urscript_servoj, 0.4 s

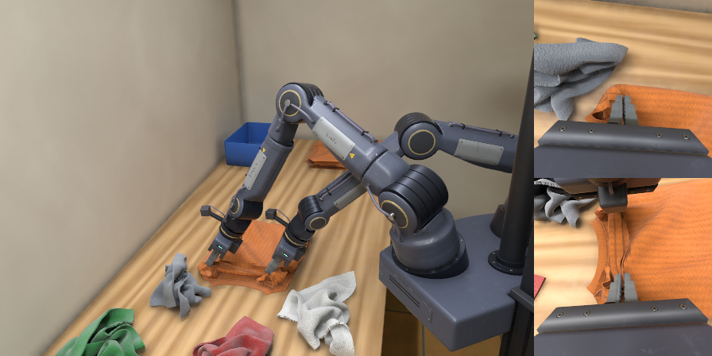R joints -67 95 -7 52 -24 20 33, 364 422 35, 33 44 -84, 80 -59 1, 5. L joints 15 55 -39 94 -22 -7 46, 469 567 36, 33 44 -84, 80 -59 0, 3. Torso joints 571. Base. Camera -675 774 809, 86 -29 -41, -35 -94 -5
servoj([-1.1625, 1.6621, -0.1230, 0.9090, -0.4195, 0.3493, 0.5701]) # right
rq_move(244) # right
servoj([0.2577, 0.9630, -0.6795, 1.6452, -0.3769, -0.1259, 0.7974]) # left
rq_move(249) # left
set_torso([0.571])
set_base([0.000, 0.000, 0.0000])

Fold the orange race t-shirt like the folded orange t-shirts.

servoj([-1.2457, 1.6088, -0.1692, 0.9155, -0.4267, 0.4458, 0.6054]) # right
rq_move(255) # right
servoj([0.3622, 0.8053, -0.5645, 1.6989, -0.5556, -0.1291, 0.8664]) # left
rq_move(255) # left
